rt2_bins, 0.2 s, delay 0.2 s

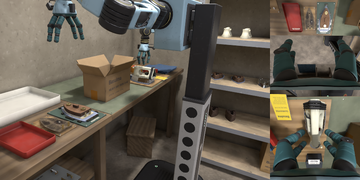R 371 -302 162, 0 0 -100, 0 100 0, 49, tips 19 -33 131, 19 33 131, -19 33 131, -19 -33 131. L 331 462 389, 0 0 -100, 0 -100 0, 112, tips 19 66 131, 19 -66 131, -19 -66 131, -19 66 131. Base. Camera -309 1059 472, 45 -83 -33, -87 -49 3

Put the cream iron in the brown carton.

0 127 128 112 128 128 128 175 128 130 128 128 126 128 128 126 128 128 130 128 128 128 128 128 128 128 0 128 128 128 128 128 128 128 128 128 128 128 128 128 128 128
